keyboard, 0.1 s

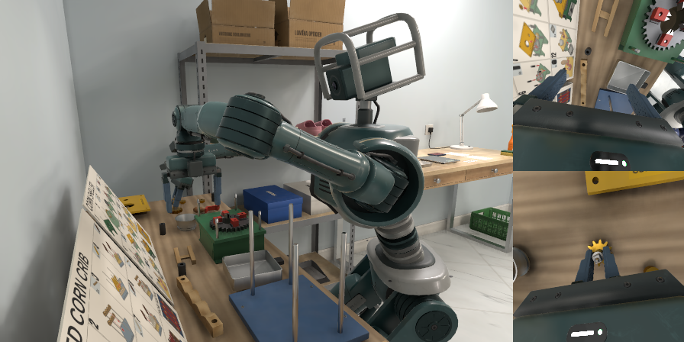R -339 415 1278, -30 94 -18, -51 0 86, 17. L -159 253 775, 0 100 1, 91 0 42, 110. Base. Camera 455, 0 22 98, 100 2 0

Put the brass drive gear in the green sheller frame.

R> d1 r7 s1 x17
